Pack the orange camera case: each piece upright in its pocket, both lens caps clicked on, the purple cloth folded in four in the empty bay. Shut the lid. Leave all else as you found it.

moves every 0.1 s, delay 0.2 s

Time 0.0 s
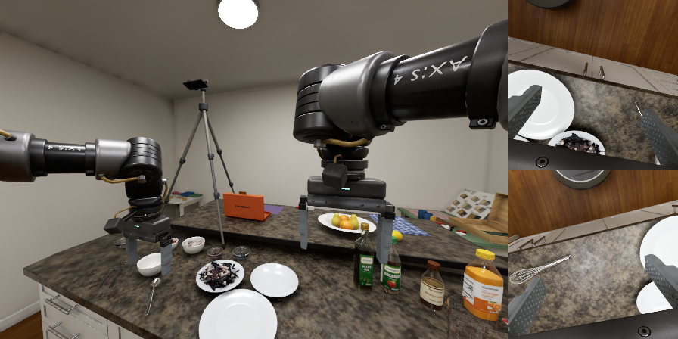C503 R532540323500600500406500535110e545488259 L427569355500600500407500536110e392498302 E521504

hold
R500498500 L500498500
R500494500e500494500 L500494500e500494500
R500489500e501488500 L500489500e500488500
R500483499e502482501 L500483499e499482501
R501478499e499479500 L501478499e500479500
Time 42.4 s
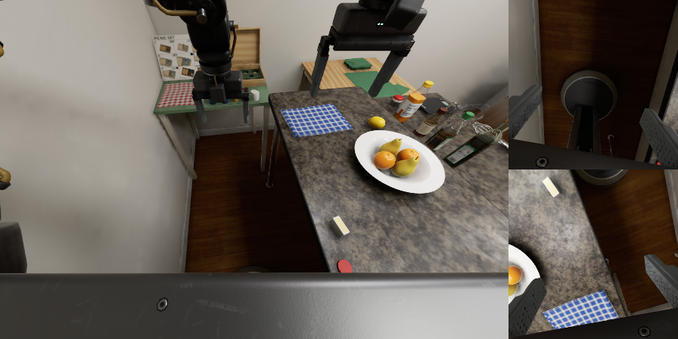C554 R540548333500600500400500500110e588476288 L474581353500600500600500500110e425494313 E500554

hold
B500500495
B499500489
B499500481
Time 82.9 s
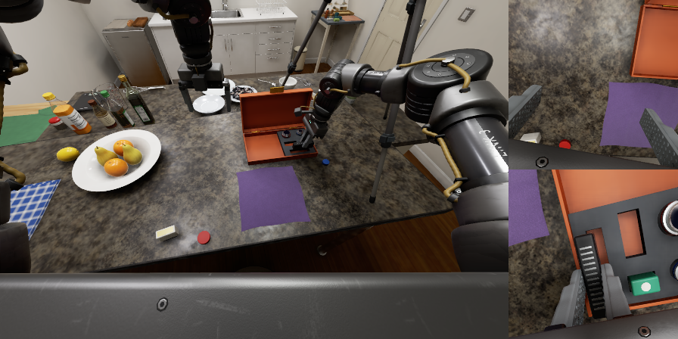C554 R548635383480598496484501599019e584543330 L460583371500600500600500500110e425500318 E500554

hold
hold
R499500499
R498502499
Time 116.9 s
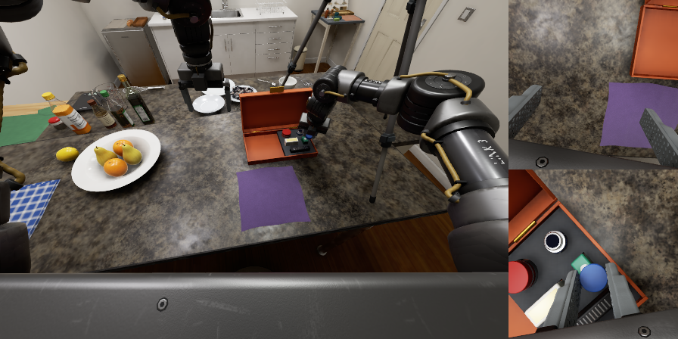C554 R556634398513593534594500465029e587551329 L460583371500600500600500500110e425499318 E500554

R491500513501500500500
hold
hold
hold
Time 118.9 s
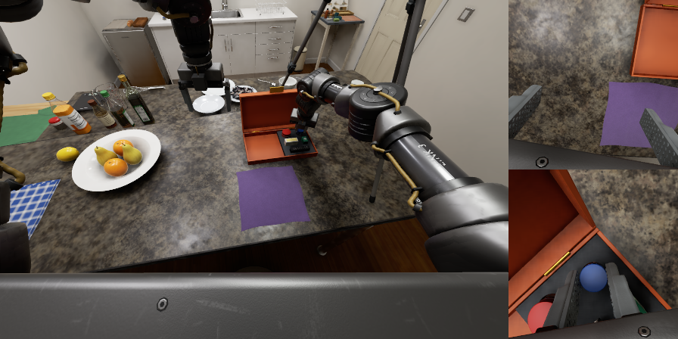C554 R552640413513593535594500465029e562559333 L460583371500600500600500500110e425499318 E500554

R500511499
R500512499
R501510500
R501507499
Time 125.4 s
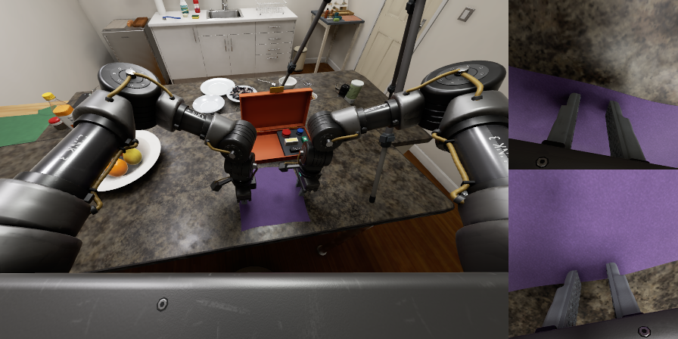C554 R540649333500600500486500599030e591547328 L485649325500600500486500599030e433550333 E500554

R500502500500500500490 L500503500500499500490
R500502501500500500490 L500503500500500500490
R501502501500500500490 L500503501500500500490
R500502501500500500494 L499503501500500500494
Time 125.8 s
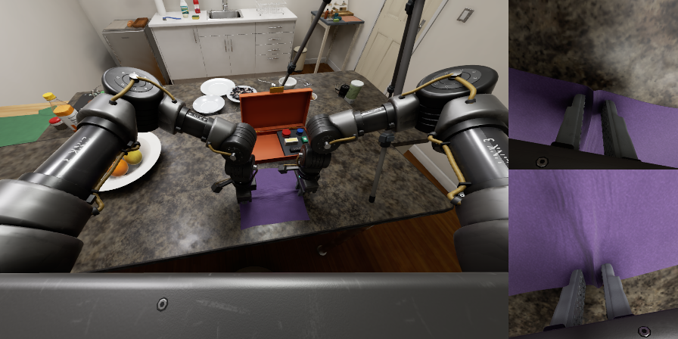C553 R539650334500600500485500599020e591549329 L485651325500600500485500599020e433552334 E500554

R500502500500500500495 L499503501500500500495
R500502500
hold
hold
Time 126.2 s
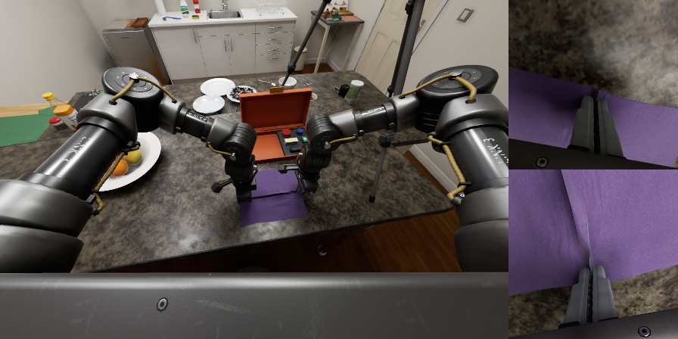C553 R539650334500600500485499599002e591549329 L485650325500600500485500599002e433552334 E500554

L499502501
R501499500 L499499501
R501496500 L499496501
R500495500 L500496500
hold
L500499499
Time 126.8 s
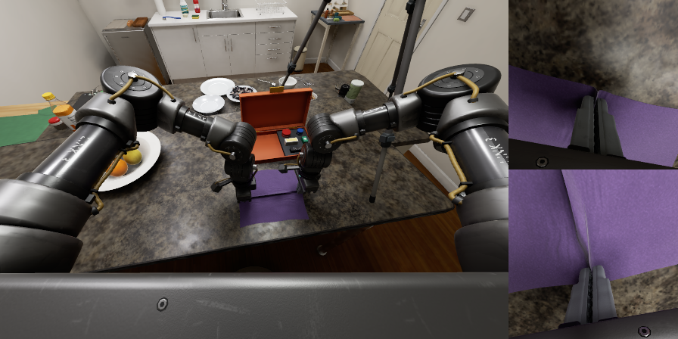C554 R539649333500600500485500599002e591548328 L485650325500600500485500599002e433551333 E500554

hold
hold
R495495494500505500500 L494494502500505500500
R489488486500509500500 L487487503500510500500
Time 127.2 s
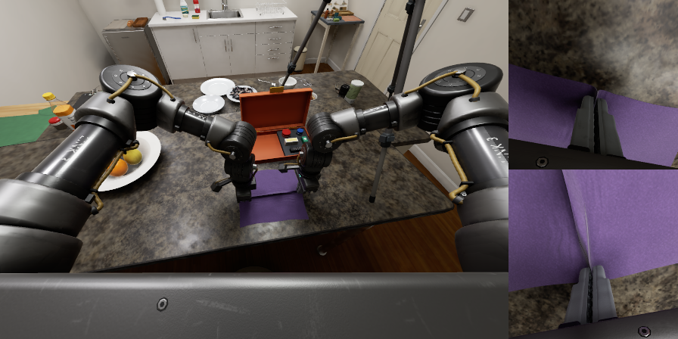C554 R539649333500600500485500599002e591548328 L485649325500600500485500599002e433551334 E500554

R481479476500514500500e485486504 L479479503500514500500
R475474470500517500500e477482505 L475475503500517500500
R471471466499520500500 L473472504500519500500e474470496
R470471466499520499500 L474471504499520500500
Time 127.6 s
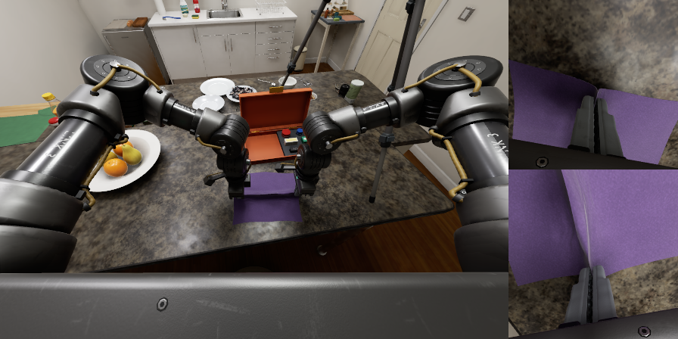C554 R534644327500600500500500600002e588545329 L479644326500600500499500600002e427547333 E500554

R469471467500521500500 L476470505499520500500
R468471466500521500500 L477471504500521500500
R466471467500521500500 L478471504500520500500
R464471467499520500500 L479471503500520500500
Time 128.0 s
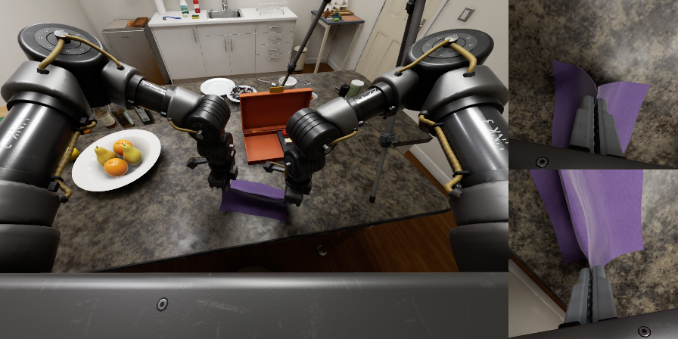C554 R522632313500600500527500596002e575536331 L469632328500600500527500596002e417535331 E500554

R463471467499520500500 L481471502500520500500
R462471468499521500500 L482472501500521500500
R461474468500521500500e449472487 L483474500500521501500
R461482470499520500500e451480487 L484482500499519501500
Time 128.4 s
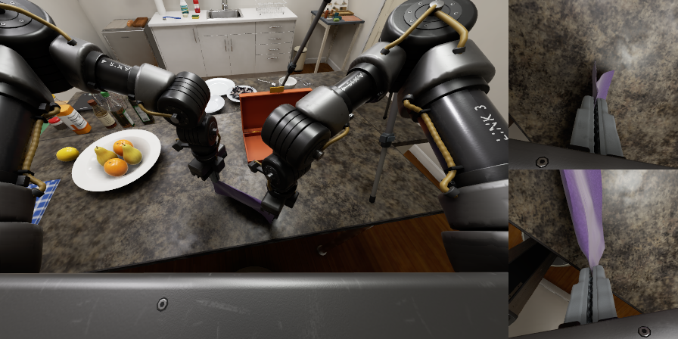C554 R508620301500600500552500586002e558527330 L461620329501600500552500585002e408525327 E500554

R471505478498514501500e463503494 L488504498499513502500
R485528489497507502500 L494527499498507502500
R502537504496503504500 L506537507496502503500
R515533516496501505500 L516534518496500504500e530523514
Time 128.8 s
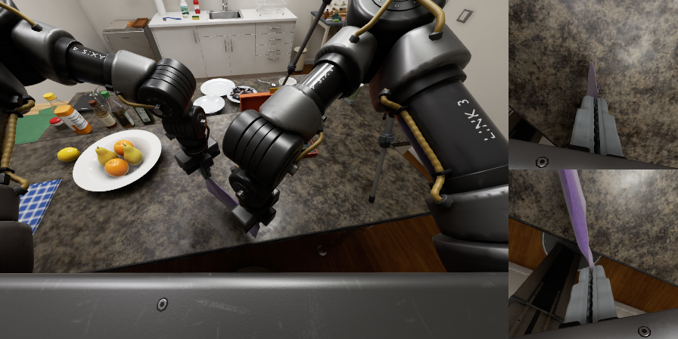C553 R495618291500600499570501572002e539520327 L456618329499600499570501571002e402521325 E500554

R524529523496500505500 L524529523496500505500
R527525523496500505500 L526525522496500505500
R526523522496500505500 L525523521496500504500
R523523522496500504500 L522523522496500504500
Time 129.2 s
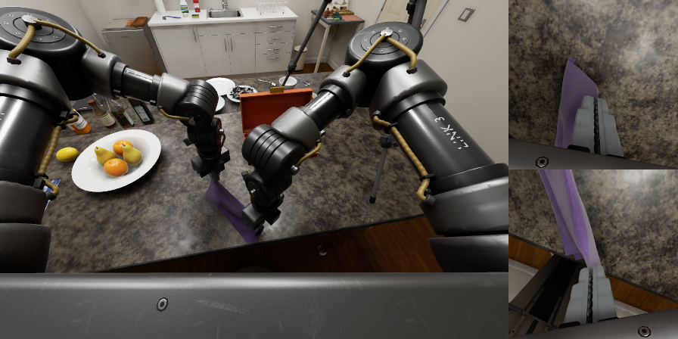C554 R500630296494600493570509570002e547534331 L461631334494600493571509570002e412530329 E500554

R522523523496500504500 L522523523496500504500
R522523524496500504500 L522523523497500504500
R522520522497500504500 L522520522498500503500
R521517519498500503500 L521517520498500503500
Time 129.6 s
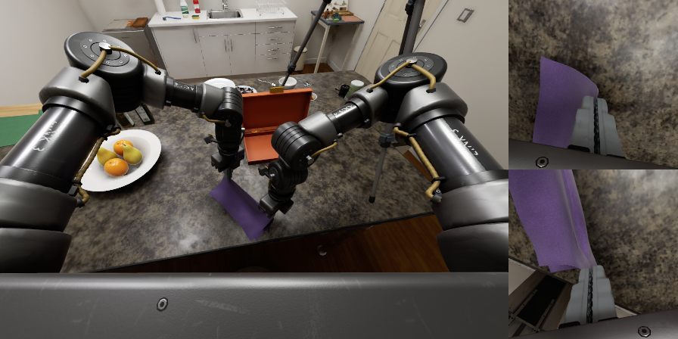C554 R510640305488598487570517569002e568545333 L471640344488598487570518569002e429538333 E500554

R518513517498500502500 L518513517498500502500
R515511515 L515511515499500502500
R513510514499500501500 L513510514
R511509512499500501510 L512508512500500501510
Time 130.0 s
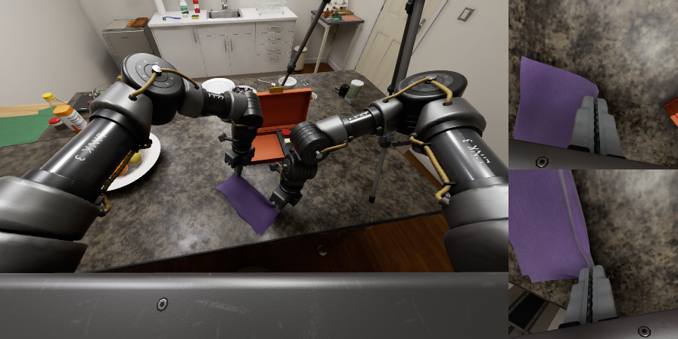C554 R517646313484597484569523569002e582552331 L478646351484597483569523569002e444546332 E500554

R507505507 L507505508
R503501502500500501515 L503502503500500500517
hold
L499500499500500500500
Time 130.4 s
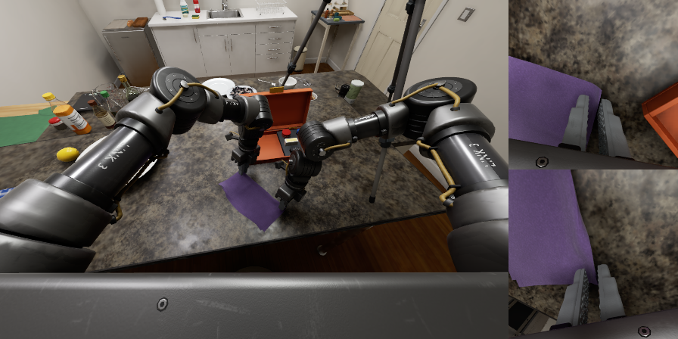C554 R521649317483597482569524569018e587554329 L482649355483597483569524569018e455551330 E500554

R499500500
R500499501 L500499501
R504494504e501491501 L504493503
R507487506 L507487506
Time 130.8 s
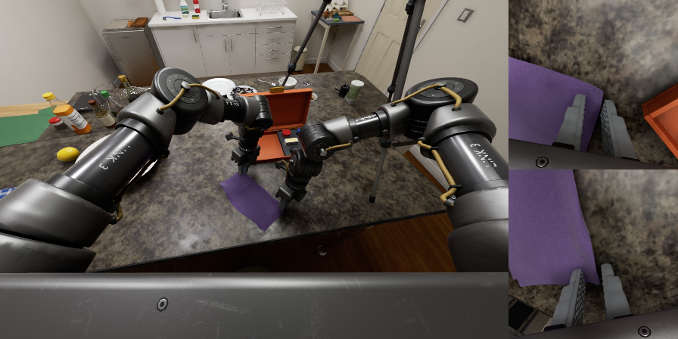C554 R522649317483597483568524569019e589554329 L483649356483597483569524569019e456551330 E500554

R509482508 L509482508
R509481508500501499511 L508481507500499500511
R505486507499505498500 L504486500499495498500
R501493505498510496500 L498493492498490496500
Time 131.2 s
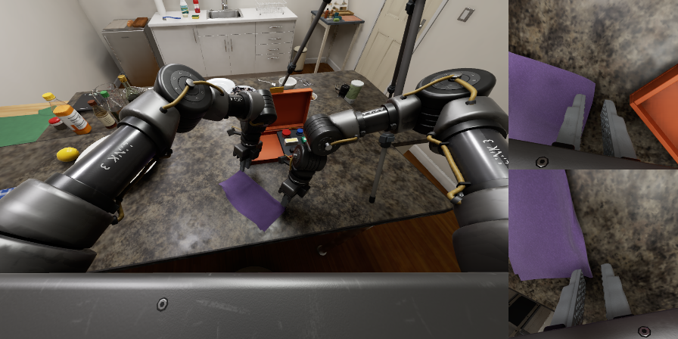C554 R524644319483597483569524569019e590550328 L485644358483597483569524569019e458549329 E500554

R498497504497514494500 L493497486498485494500
R495496505496516494500 L491497482498482492500
R494496505496517494500 L492496481499481492500e446498509
R495496504496518494500 L494495481499481492500
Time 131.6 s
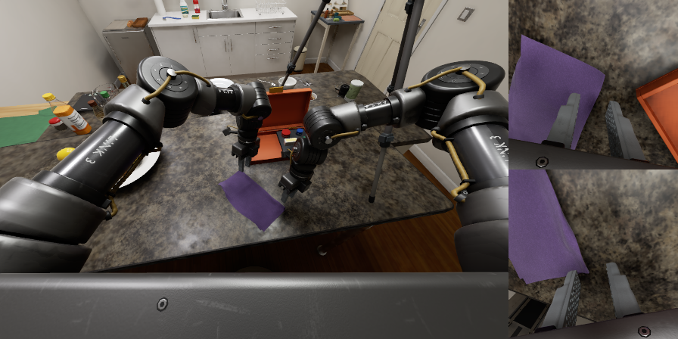C554 R524641321485597482579522557030e589547328 L484641354491597479559522578030e451547331 E500554

R495497504496518494500 L497495480499481493500
R495497505496518495500 L498497481500481493500
R494498505496518495500 L497498481501481494500
R492498505496518496500 L497498482501481494500
